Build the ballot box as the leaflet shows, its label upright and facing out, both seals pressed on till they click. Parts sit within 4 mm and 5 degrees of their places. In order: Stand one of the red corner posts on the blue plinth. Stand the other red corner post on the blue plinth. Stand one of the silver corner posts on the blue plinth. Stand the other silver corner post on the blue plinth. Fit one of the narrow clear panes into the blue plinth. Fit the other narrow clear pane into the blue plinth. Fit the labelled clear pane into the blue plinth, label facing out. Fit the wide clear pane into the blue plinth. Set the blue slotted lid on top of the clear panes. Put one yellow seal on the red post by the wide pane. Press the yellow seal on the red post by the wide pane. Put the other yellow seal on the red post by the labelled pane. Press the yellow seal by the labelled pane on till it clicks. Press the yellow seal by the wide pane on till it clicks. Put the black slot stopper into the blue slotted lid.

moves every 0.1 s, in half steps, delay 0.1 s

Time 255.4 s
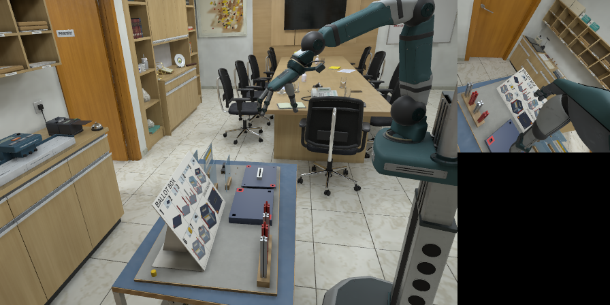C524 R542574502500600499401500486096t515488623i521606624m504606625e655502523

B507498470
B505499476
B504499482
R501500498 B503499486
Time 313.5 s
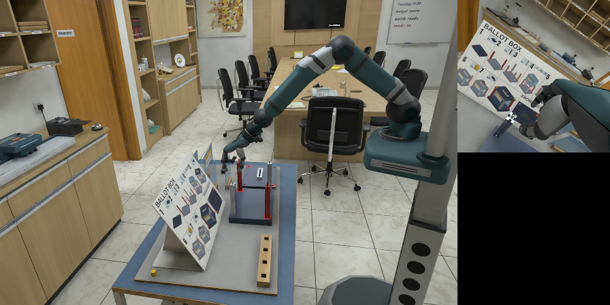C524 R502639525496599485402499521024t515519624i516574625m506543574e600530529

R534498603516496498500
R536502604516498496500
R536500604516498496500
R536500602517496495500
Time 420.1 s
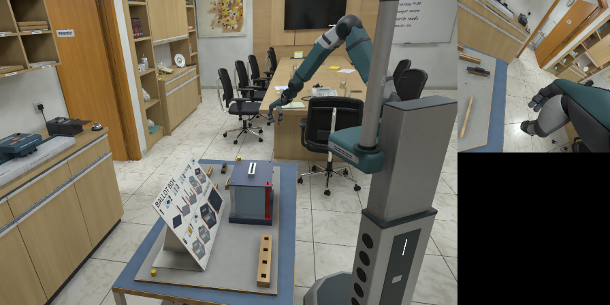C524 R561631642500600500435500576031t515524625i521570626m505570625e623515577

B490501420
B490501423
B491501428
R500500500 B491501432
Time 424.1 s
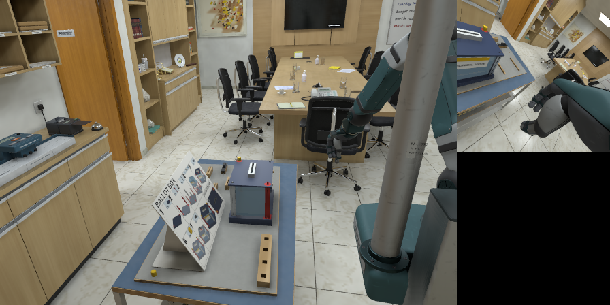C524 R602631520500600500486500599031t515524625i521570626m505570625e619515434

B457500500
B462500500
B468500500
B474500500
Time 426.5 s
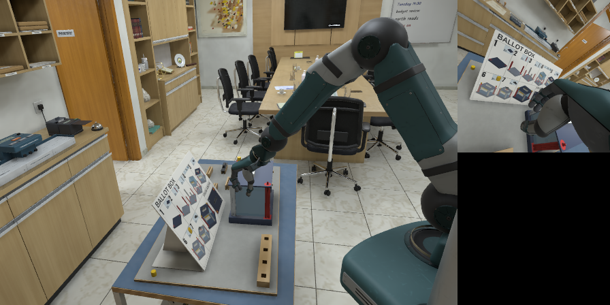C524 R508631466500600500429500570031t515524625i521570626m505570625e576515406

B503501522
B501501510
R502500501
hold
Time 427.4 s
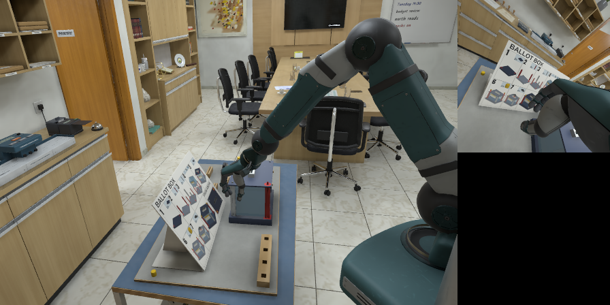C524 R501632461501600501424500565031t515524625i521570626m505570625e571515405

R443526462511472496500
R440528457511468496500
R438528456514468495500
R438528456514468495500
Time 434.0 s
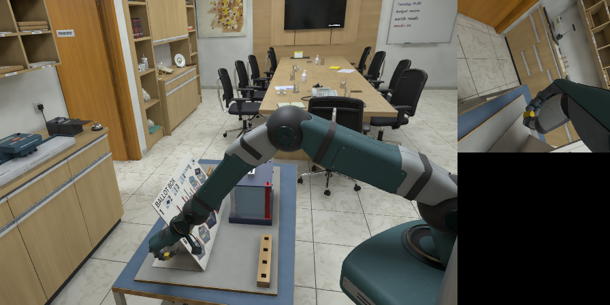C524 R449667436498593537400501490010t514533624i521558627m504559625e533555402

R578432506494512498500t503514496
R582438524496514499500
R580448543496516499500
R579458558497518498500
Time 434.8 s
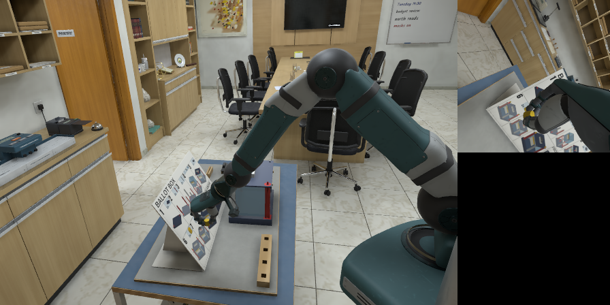C524 R481647452505594532401501513010t515533624i521558627m504559625e554528405

R574482581500520500500t503511497i499491497
R574484581501520498500t503512496i499490496
R574484581501520498500t502511497i500491497
R576484578500520497500t502513496i500489496
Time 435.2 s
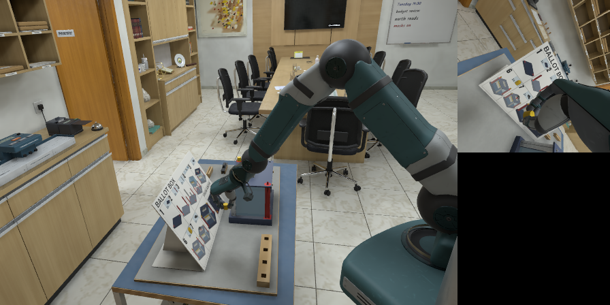C524 R496644468510594531404501528010t515533624i521558626m504559624e562524411

R578484576501520498500t502514496
R576484578501520498500i499488496m500497499
R578484576501520498500
R579484575500520500500t502513496i498489496
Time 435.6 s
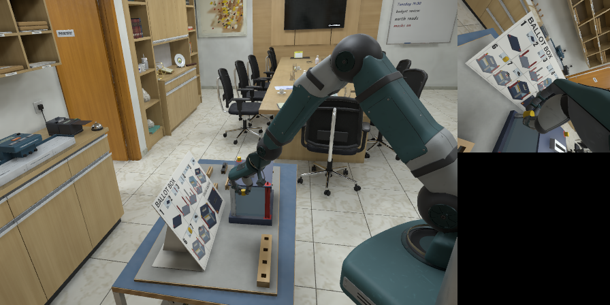C524 R512640484515594529409502542010t515533624i522558626m504559625e569523416

R576488575500520500500t503514496
R573494576501518498500
R564504571501516498500
R551514561500514500500
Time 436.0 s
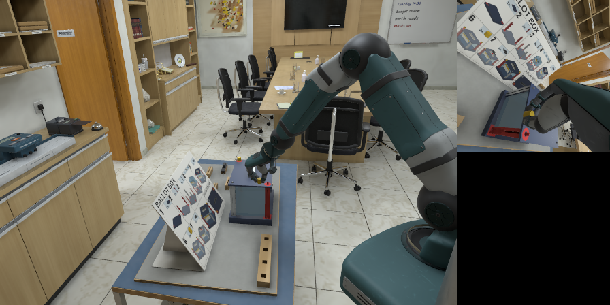C524 R527638499520594527416502554010t516533624i521558626m504559625e576523421

R537518551500510500500
R525516537502506501500
R514510521502504501500t501510497i500491497m501499499
R507504508
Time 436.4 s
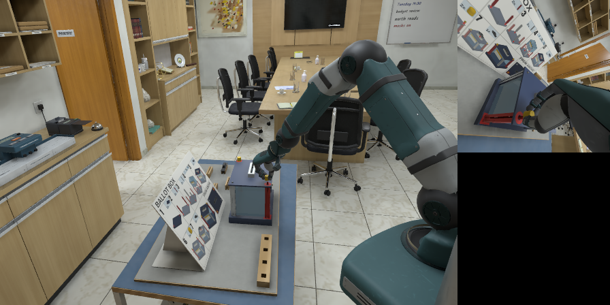C524 R534642509521594526420502560010t516533624i521558626m504559625e578527427

hold
R502500501
hold
hold
hold
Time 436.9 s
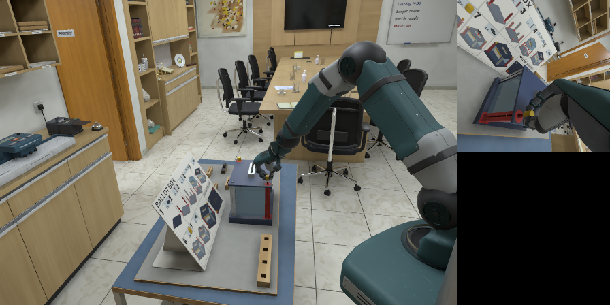C524 R535642509521594526420501560010t515533624i522558626m505560624e578527428

R500506500
R502512501500500500500
R502514501
R502514501
R500514500
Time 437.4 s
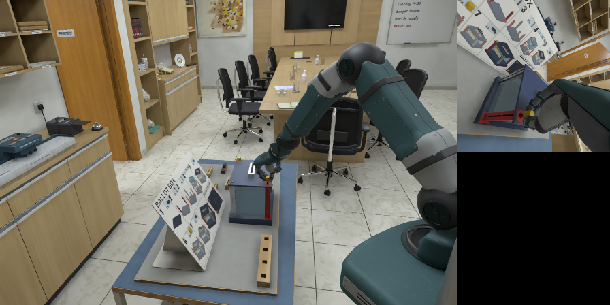C524 R535644510521594526420502560010t515533624i522558626m505560624e577528429

R500512500
hold
Rt503510497
hold
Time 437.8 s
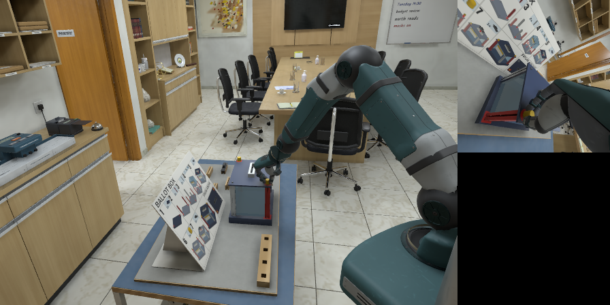C524 R535646510521594526420502560011t515533624i522558626m505560624e577530430

hold
Rt501505499i499495499m500499500
Rt499500500i500499500m500501500
Rt499498500i500502500m500502500
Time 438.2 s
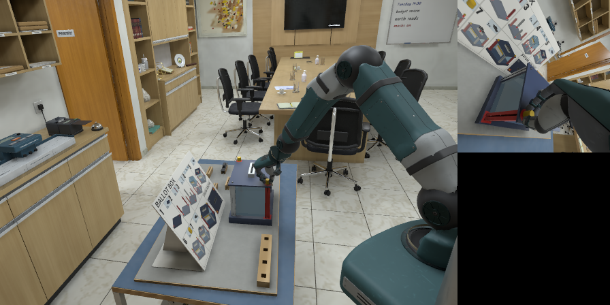C524 R535646510521594526420502560011t516533624i522559627m505560624e577529430

Rt500496500i500504500m500504500
Rt500490499i500515499m500511500
Rt500492500i499512499m500509501
Rt500495500i499507499m500505501
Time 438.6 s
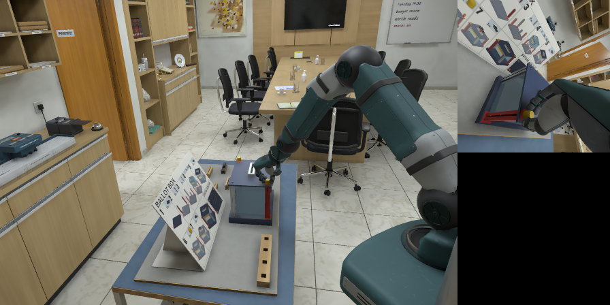C524 R535646510521594526420502560021t515528624i522564627m505565624e577529430

Rt500499500i499500499
R500490500
R500472500499502502500
R500466503498506503500
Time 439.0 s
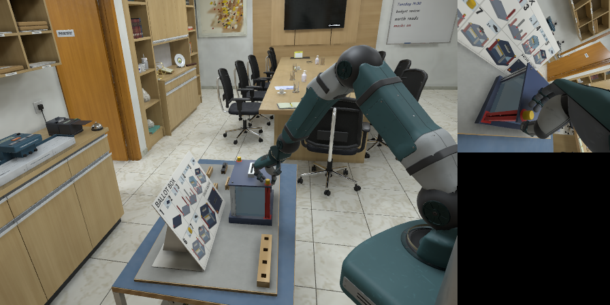C524 R535646510521594526420502560032t515523624i521570625m504570625e577529429

R501478506495512506500
R500490507493516510500
R498498509490516510500
R498500509492518511500
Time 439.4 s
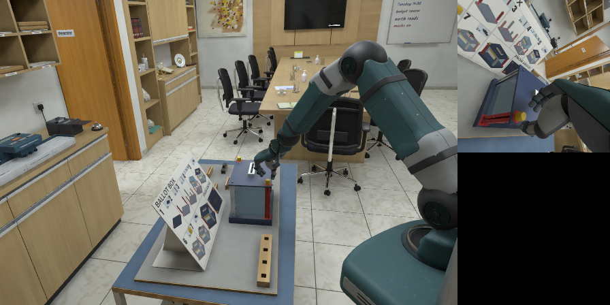C524 R535641510519596521425500566032t515523624i521570625m504570625e578527428

R500502507492518511500
R498500509493516510500
R498502509493516510500
R498502509492518511500
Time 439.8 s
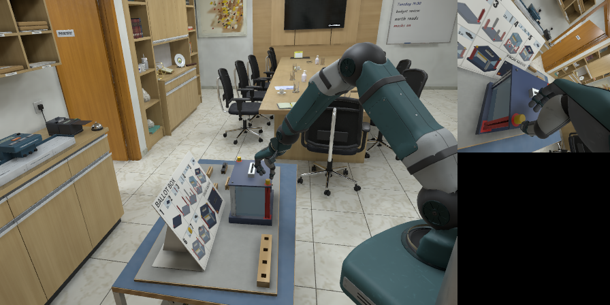C524 R534641512513598513434499575032t515523624i521570625m504570625e578528429

R500500510492518511500
R500500510493518510500
R500500510493518510500
R500500510493516510500
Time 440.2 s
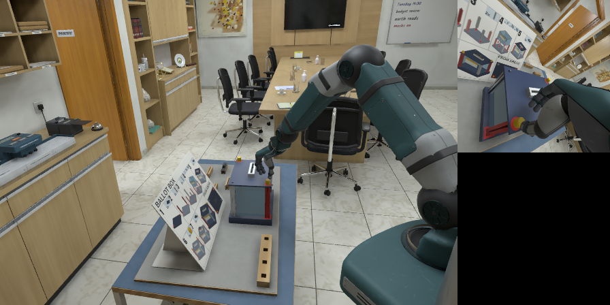C524 R534641513507600505445499583032t515523624i521570625m504570625e578529431

R498502509494516508500
R500508507497512508500
R499516504499506504500
R500520500499502502500
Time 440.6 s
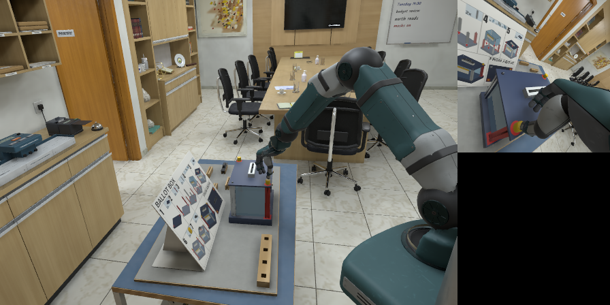C524 R533642515501600500455500589032t515523624i521570625m504570625e578531432

R501522498
R500530500t500501500
R500532500
R500534500
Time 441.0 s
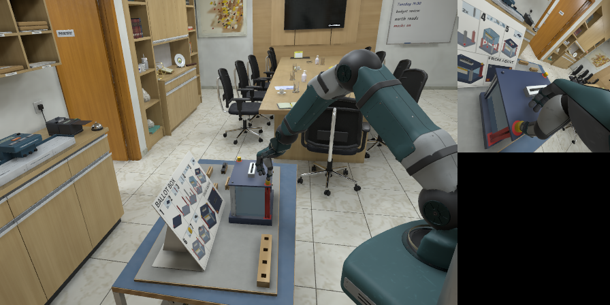C524 R533644515500600500456500590033t515522624i521570625m504570625e578532433

R502534501t501502501
Rt501502501
Rt501503501
R500534500
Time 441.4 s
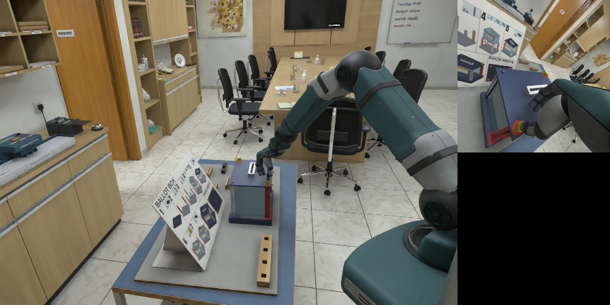C524 R533644515500600499456501590032t515523624i521570625m504570625e578533433

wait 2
R502516501t501502501
R502496501
R499470502
R500446500
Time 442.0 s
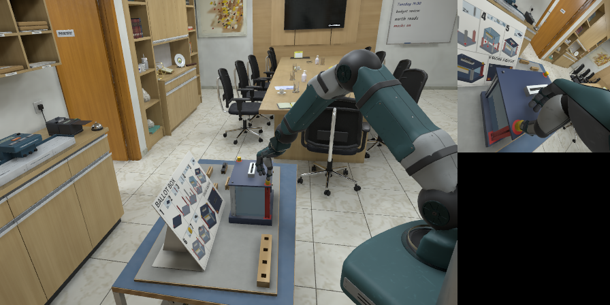C524 R533643515501600498456502590031t515524625i521570625m504570625e578532433

R501446498t500499500
R500464500
R499484502
hold
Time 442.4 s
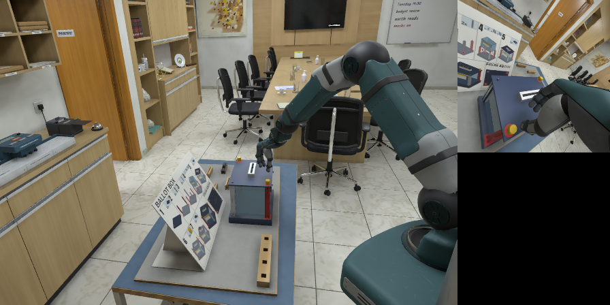C524 R533634515500600500455500590030t515524625i521570625m504570625e580527429

hold
hold
hold
hold
hold
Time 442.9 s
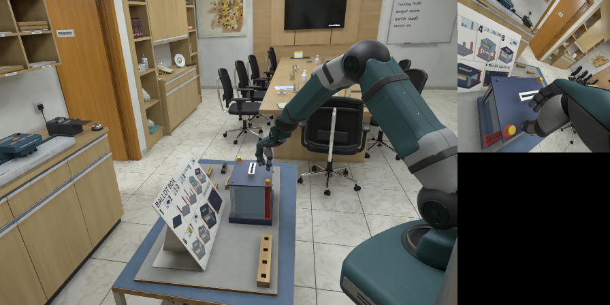C524 R533633515500600500455500590031t515524625i521570625m504570625e580527428

R500522500
R499544502
R498552503
R499546504
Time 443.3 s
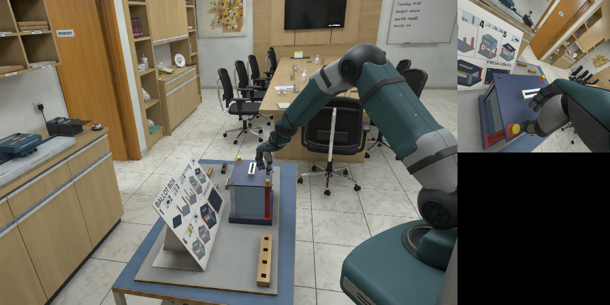C524 R533639515500600500455500589031t515524625i521570625m504570625e579529430

R502532501
R502518501
Rt500500499
hold
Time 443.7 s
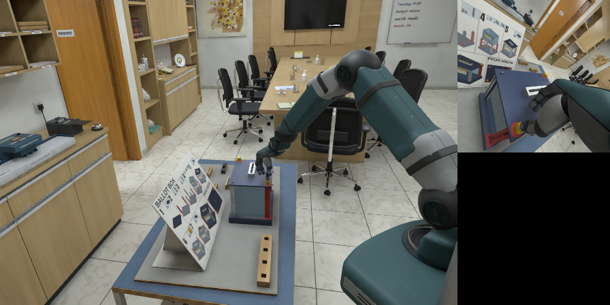C524 R533643516500600500455500590031t515524625i521570625m504570625e578532433

hold
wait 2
R500508503t500500501
R500504503
R500512503
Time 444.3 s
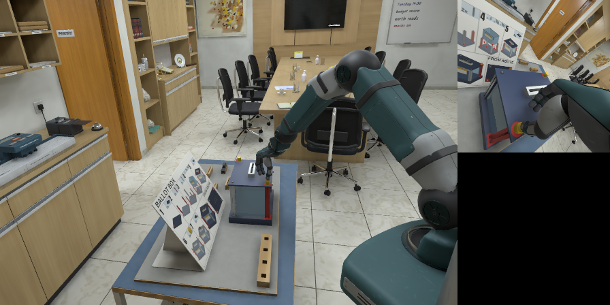C524 R533643516500600500455501590031t515523624i521570625m504570625e578532433

R502522501
R503530500
R502536501
hold
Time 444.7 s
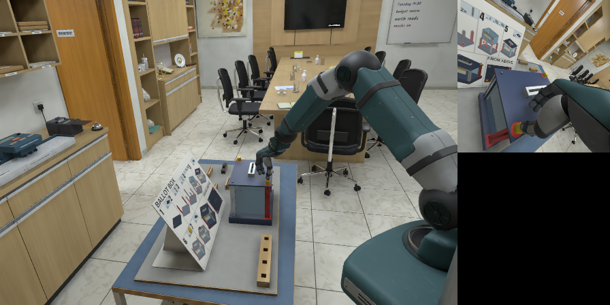C524 R533643516500600500456500590031t515524624i521570625m504570625e578533434

R500536500
hold
R503536500502500501500
Rt500501501
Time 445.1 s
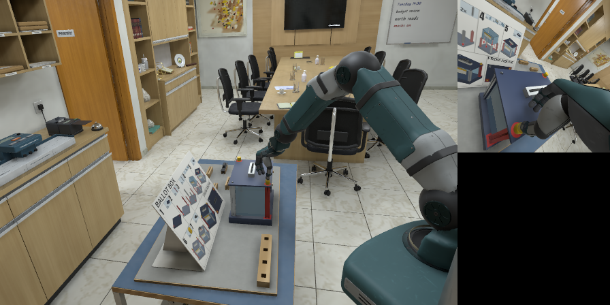C524 R532643516500600499456501590032t515523624i521570625m504570625e578533434

hold
R500534500
R500520500
R502506501
R501498506
R500494507
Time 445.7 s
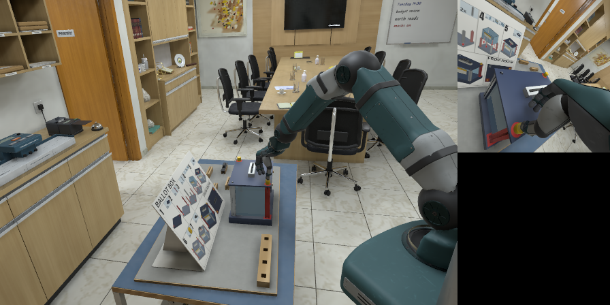C524 R533643516501600499456501590031t515524625i521570625m504570625e578533433

R501500506
R502508501
R500514500
R500518500t500499499
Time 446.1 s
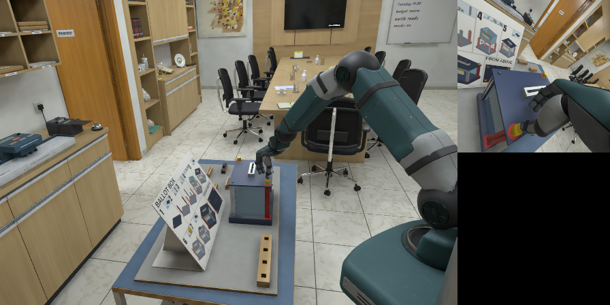C524 R533643518500600500456500590031t515524625i521570625m504570625e578533434

R500518500500500500500
hold
hold
hold
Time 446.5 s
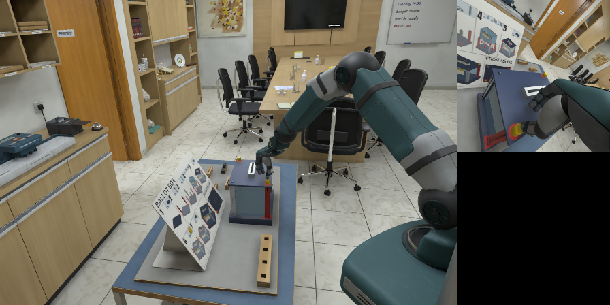C524 R532644518500600500456500590031t515524623i521570625m504570625e578533434

R501496498t500498501m500501500
R501478498501498498500t500497501
R502476497505492496500
R503486490508486493500t501500500
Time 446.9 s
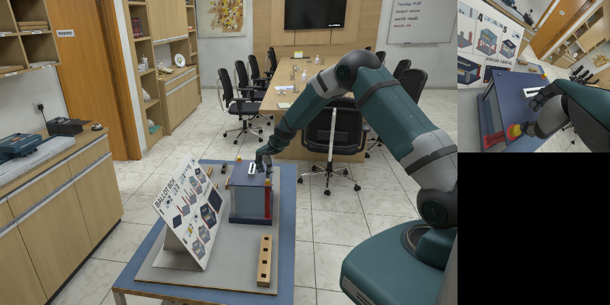C524 R532641517501600500455500589033t515522624i521570625m504571625e578532433

R501496488507482490500t500501500
R500500490507482490500
R502502491507482490500
R503502490507482490500
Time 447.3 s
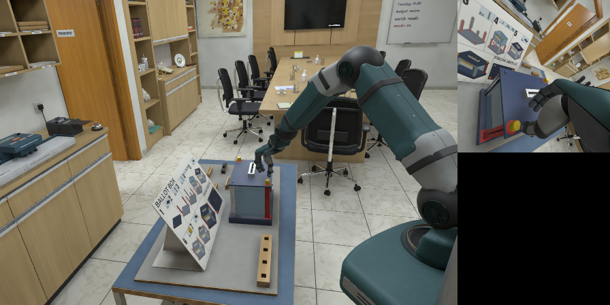C524 R533640515507600507444499583033t515523624i521570625m504571625e579530431

R503504490509482492500
R501504488509482492500
R500502490507482490500
R502502491507484490500
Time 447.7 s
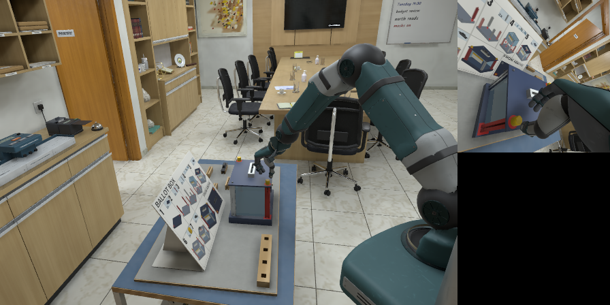C524 R534641513513598514433498575033t515523624i521570625m504571625e578529430

R502502491508484489500
R501502488508482489500
R501502488508482489500
R500502490508484489500
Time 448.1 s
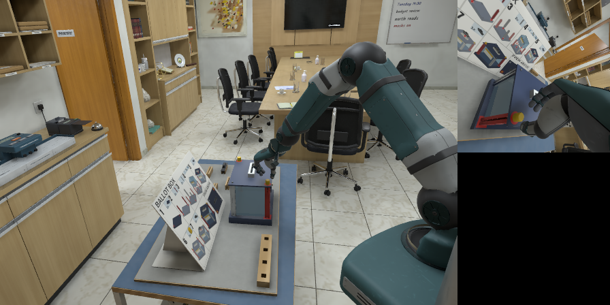C524 R534641511519596523424499565033t515523624i521570625m504571625e578528428

R502502491507484490500
R502502491507484490500
R500500493509486492500
R501500496506490495500
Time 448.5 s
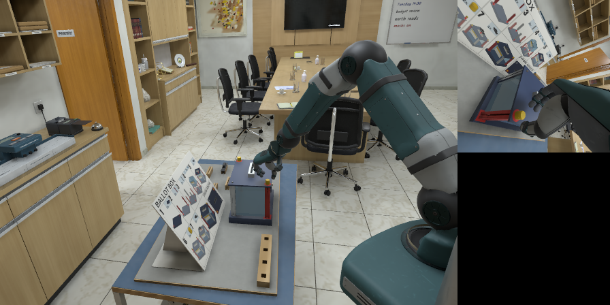C524 R535641510523592531417502556033t515523624i521570625m504571625e578527427

R500500497502494497500
hold
hold
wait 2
R502514501
